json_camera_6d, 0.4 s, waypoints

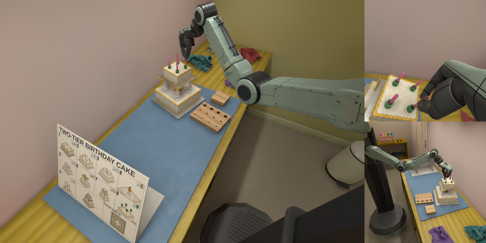R 18 -351 914, -1 63 78, -43 -71 56, 0, tips 19 45 148, 22 67 150, 8 54 76, -13 51 68. Base. Camera 790, -1 -66 -75
{"arm": {"position": [0.018, -0.351, 0.914], "rotation": [-0.902, 0.329, -0.279, -0.431, -0.708, 0.560], "gripper": 0.000, "thumb": [0.019, 0.045, 0.148], "index": [0.022, 0.067, 0.150], "middle": [0.008, 0.054, 0.076], "ring": [-0.013, 0.051, 0.068]}, "base": [0.000, 0.000, 0.000]}

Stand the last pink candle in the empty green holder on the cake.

{"arm": {"position": [0.020, -0.337, 0.930], "rotation": [-0.904, 0.325, -0.277, -0.427, -0.707, 0.565], "gripper": 0.000, "thumb": [0.022, 0.057, 0.144], "index": [0.024, 0.056, 0.146], "middle": [0.008, 0.054, 0.076], "ring": [-0.013, 0.052, 0.067]}, "base": [0.000, 0.000, 0.000]}
